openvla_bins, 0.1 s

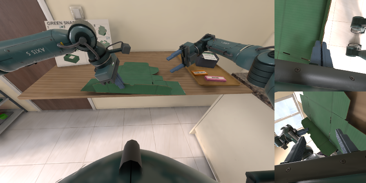R 177 -140 507, -86 51 8, 43 62 65, 70. L -66 -27 407, 35 56 75, -4 81 -59, 2. Base. Camera 1261, 0 -73 -68

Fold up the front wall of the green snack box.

130 127 131 117 132 137 163 129 120 119 121 127 126 0 128 128 128
